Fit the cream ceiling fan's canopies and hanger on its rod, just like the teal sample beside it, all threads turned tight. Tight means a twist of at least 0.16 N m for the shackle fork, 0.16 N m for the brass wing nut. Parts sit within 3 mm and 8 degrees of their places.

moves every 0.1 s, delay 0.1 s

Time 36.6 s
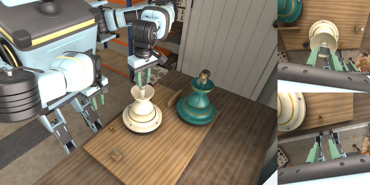C540 R456643397501600501438502421029e432566326 L503615400499600501409500459033e533565471

L500500501500560500500e500505498
L500500501500560500500
L500500501500559500500
L500500501500559500500e501506500
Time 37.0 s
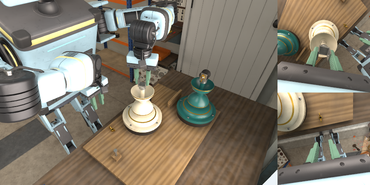C540 R456643397501600501438502421029e432565326 L503615400500600501411500546033e533568470

L500500501500560500500
L500500501500560500500
L501500501500560500500e500504499
L501500501500560500500
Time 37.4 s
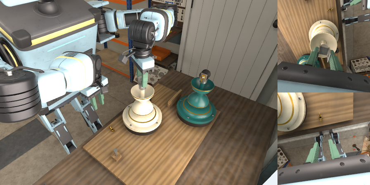C540 R456643397501600501438502421029e432566326 L503615401501600500480500598033e534570470

L501500500500558500500
L501500500500555500521e500504500
L501500500500536500500
hold
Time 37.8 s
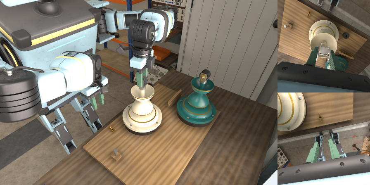C540 R456642397501600501438502421029e432565326 L503615401501600499559500581044e534572471

L500501500500502500500
L500500500500498500500
L500500500500479500500e499486502
L500500499500456500500
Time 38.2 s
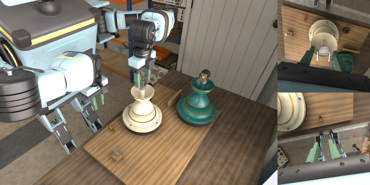C540 R456643397501600501438502421029e432566326 L503615401500600500559500581054e534570471

L499499499500444500500e498487499
L499500499500441500500
L500500500500440500500
L501500500500440500500e499493501
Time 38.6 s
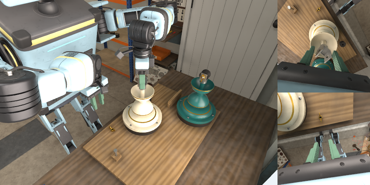C540 R456643397501600501438502421029e432566326 L503615401501600501480500598054e533566471

L501500500500441500500
L500500499500441500500e499493501
L500500500500440500500
L501499500500440500500e498490501
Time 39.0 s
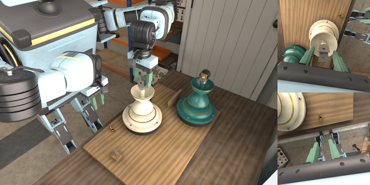C540 R456643397501600501438502421029e432565326 L503615401500600501411500546054e533563471

L501500500500442500500
L500500500500444500500
L500500500500444500500
L500500501500443500500
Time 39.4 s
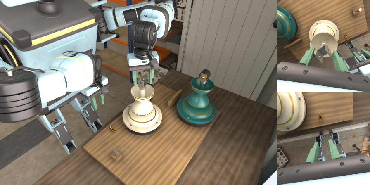C540 R456643397501600501438502421029e432566326 L503615401499600502408500462054e532560471

L500500501500457500500
L500500500500480500460
L500500500499495500460
L500500500499500500460
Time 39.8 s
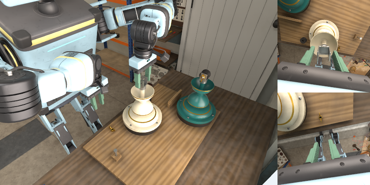C540 R456643397501600501438502421029e432566326 L503615401499600501438500422047e532560472

L500500500500500500460
hold
hold
hold
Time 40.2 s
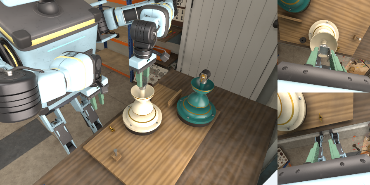C540 R456643397501600501438502421029e432566326 L503615401499600501438500422033e532560472

hold
L500500500501525500500
L500500500501550500500
L500500500501560500500e501506497
L500500500501560500500
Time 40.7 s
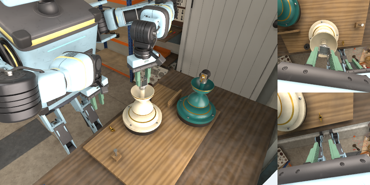C540 R456643397501600501438502421029e432566326 L503615401499600501405500470033e533562471

L500500500500560500500
L500500500500560500500e501507498
L500500500500560500500
L500500500500559500500
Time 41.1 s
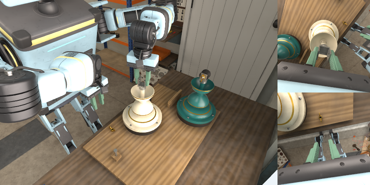C540 R456643397501600501438502421029e432566326 L503615401500600501417499556033e533566471

L500500500500559499500e501505500
L500500500500560500500
L500500500500560500500
L500500500500560500500e501504501
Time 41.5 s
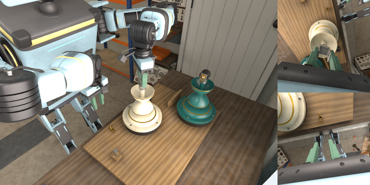C540 R456643397501600501438502421029e432566326 L503616401500600501491500600033e534569471

L500500500500559500500
L500500500500555500521
L500500500500535500500
L500501500500513500500
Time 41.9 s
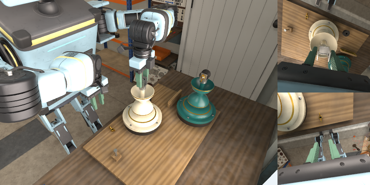C540 R456643397501600501438502421029e432566326 L503615401500600500561500579053e534571470

hold
L500500501500498500500
L500500500500479500500e499494500
L500500500500456500500
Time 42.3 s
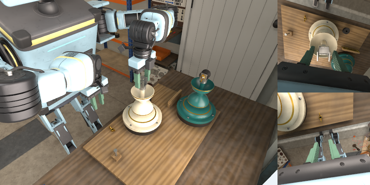C540 R456643397501600501438502421029e432566326 L503616401500600500552500585054e534570471

L499500499500444500500
L500500499500441500500e499494499
L500499499500441500500
L500499500500441500500
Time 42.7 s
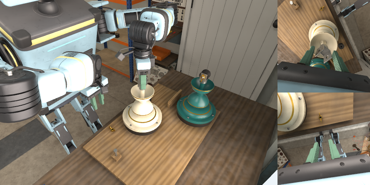C540 R456643397501600501438502421029e432565326 L503615401500600501469500595054e533568471

L500501500500440500500e499493501
L501500500500440500500
L501500500500440500500
L501500500500440500500e499493501
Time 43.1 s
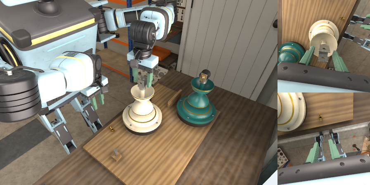C540 R456643397501600501438502421029e432565326 L503616401500600501406499535054e533565471

L501500500500440500500
L500500500500441500500
L500499500500441500500e498490502
L500500501500442500500
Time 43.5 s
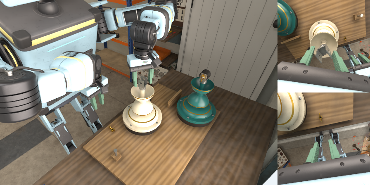C540 R456643397501600501438502421029e432566326 L503616401499600501414500449054e532562471

L500500500500460500500
L500500500500484500460
L500500500500497500460
L500500500500500500460
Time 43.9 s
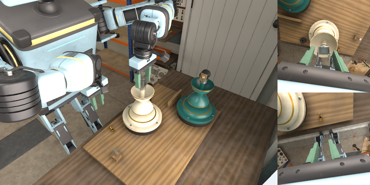C540 R456643397501600501438502421029e432566326 L503616401499600501438500422054e532560472

hold
hold
L500500500500500500460
L500500501500500500467
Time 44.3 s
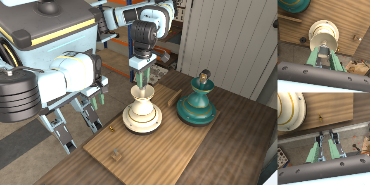C540 R456643397501600501438502421029e432565326 L503616401499600501438500422033e532561472

hold
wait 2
L500500500500525500500
L499500500500550500500e501505498
L499500500500559500500
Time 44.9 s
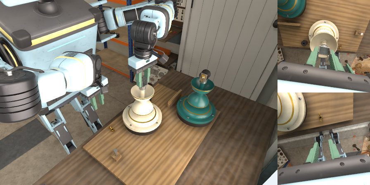C540 R456643397501600501438502421029e432566326 L503616400499600501414500449033e532562471

L500500501500560500500
L500500501500560500500e501506499
L500500501500560500500
L500500501500560500500
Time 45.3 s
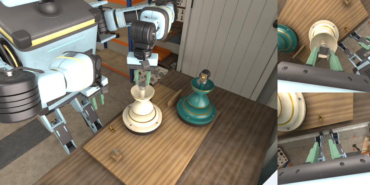C540 R456643397501600501438502421029e432566326 L503616400500600501407500536033e533565471

L500500501500560500500e500505498
L500500501500559500500
L501500501500559500500
L501500501500560500500e501505501
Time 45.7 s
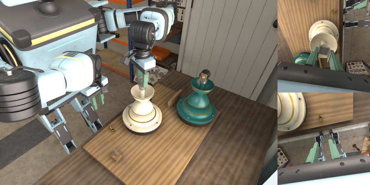C540 R456643397501600501438502421029e432565326 L503616401500600500469500595033e534568471

L501500501500560500500
L501500501500559500500
L501500500500555500521
L501500500500535500500e500501500
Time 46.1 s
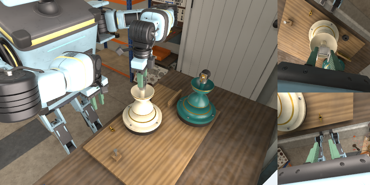C540 R456643397501600501438502421029e432566326 L503616401500600500553500585033e534571471

L501500500500513500500
L500500500
L499501500500498500500
L499500500500479500500
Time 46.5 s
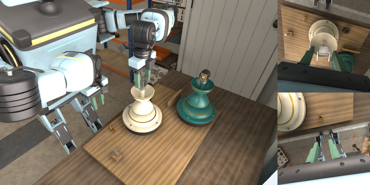C540 R456643397501600501438502421029e432566326 L503616401500600500562500579054e534570471

L500500500500456500500
L500500499500444500500e499493499
L500500499500441500500
L500499499500441500500
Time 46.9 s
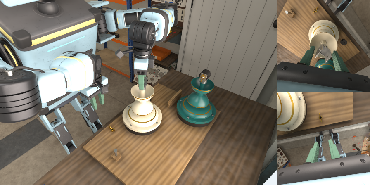C540 R456643397501600501438502421029e432566326 L503616401500600500491500600054e534568471

L500500500500440500500e499493501
L501500500500440500500
L501500500500440500500
L500501500500440500500e499494500
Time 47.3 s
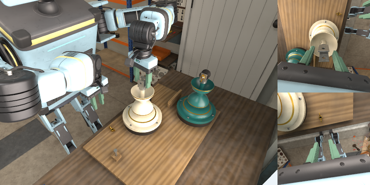C540 R456643397501600501438502421029e432565326 L503616401500600501416500555054e533566471

L500500500500441500500
L501499500500441500500e498491500
L501500500500440500500
L500500500500440500500
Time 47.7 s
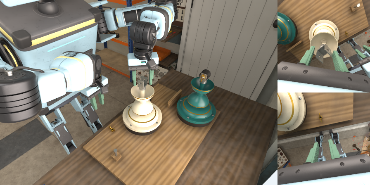C540 R456643397501600501438502421029e432566326 L503616401500600501405500469054e533563471

L500500500500442500500e499494502
L500500500500461500500
L500500500500484500460
L500500500500497500460
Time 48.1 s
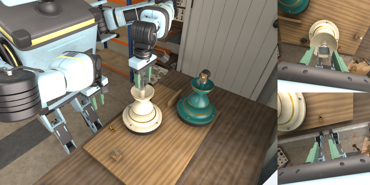C540 R456643397501600501438502421029e432565326 L503616401499600501438501422045e532561471

L500499500500500500460
L500500500500500500490
L500500500500500500490
L500500500500501500490
hold
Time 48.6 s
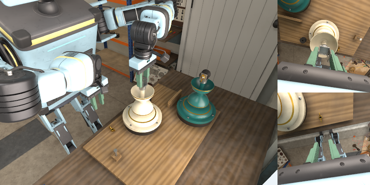C540 R456643397501600501438502421029e432565326 L503616401499600501437501422033e532561471

hold
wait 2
L500500500500525500500
L500500500500550500500e501504500
L500500500500559500500
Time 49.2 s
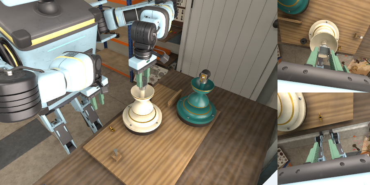C540 R456643397501600501438502421029e432565326 L503616401499600501420500441033e533562471

L500500500500559500500
L500500500500559500500e501506499
L500500500500560500500
L500500500500560500500
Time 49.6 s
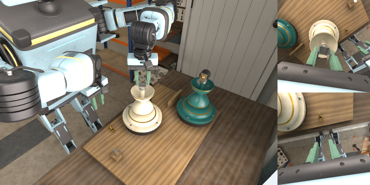C540 R456643397501600501438502421029e432565326 L503616401500600501403500525033e533565471

L500500500500560500500e501505500
L500500500500560500500
L500500500500559500500
L500500501501559500500e501505500
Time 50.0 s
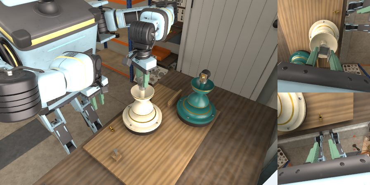C540 R456643397501600501438502421029e432566326 L503616401501600500459500591033e534568471

L500500501501560500500
L500500501501559500500
L500500500501555500521e501504501
L500500500501536500500
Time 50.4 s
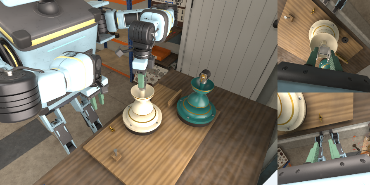C540 R456643397501600501438502421029e432565326 L503616401500600499544500590033e534571471

hold
L500500500500502500500
L500500500500498500500
L500500500500479500500
